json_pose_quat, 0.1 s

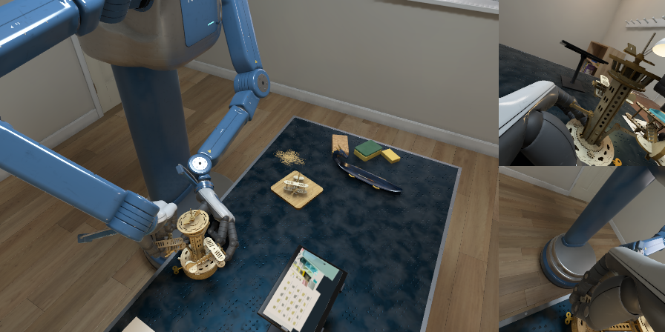R 391 -569 126, 11 -3 -99, -64 76 -9, 0, tips 22 57 176, 34 70 178, 8 69 172, -14 61 80, -31 59 72. L 461 -469 41, 14 -86 -49, -99 -11 -9, 86, tips 21 -4 177, 34 -95 178, 9 -127 178, -14 -61 80, -31 -59 73. Camera 895 -916 932, -38 63 -67, 86 51 -1
{"right": {"position": [0.391, -0.569, 0.126], "rotation": [0.049, -0.344, 0.937, -0.032], "gripper": 0.000, "thumb": [0.022, 0.057, 0.176], "index": [0.034, 0.070, 0.178], "middle": [0.008, 0.069, 0.172], "ring": [-0.014, 0.061, 0.080], "little": [-0.031, 0.059, 0.072]}, "left": {"position": [0.461, -0.469, 0.041], "rotation": [0.307, 0.628, -0.593, 0.400], "gripper": 0.086, "thumb": [0.021, -0.004, 0.177], "index": [0.034, -0.095, 0.178], "middle": [0.009, -0.127, 0.178], "ring": [-0.014, -0.061, 0.080], "little": [-0.031, -0.059, 0.073]}}

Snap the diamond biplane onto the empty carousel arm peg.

{"right": {"position": [0.390, -0.569, 0.120], "rotation": [0.042, -0.345, 0.937, -0.036], "thumb": [0.023, 0.071, 0.171], "index": [0.032, 0.064, 0.175], "middle": [0.009, 0.072, 0.175], "ring": [-0.014, 0.060, 0.080], "little": [-0.030, 0.059, 0.073]}, "left": {"position": [0.461, -0.470, 0.040], "rotation": [0.307, 0.628, -0.593, 0.399], "gripper": 0.071, "thumb": [0.021, -0.022, 0.177], "index": [0.033, -0.085, 0.175], "middle": [0.009, -0.120, 0.178], "ring": [-0.014, -0.062, 0.079]}}
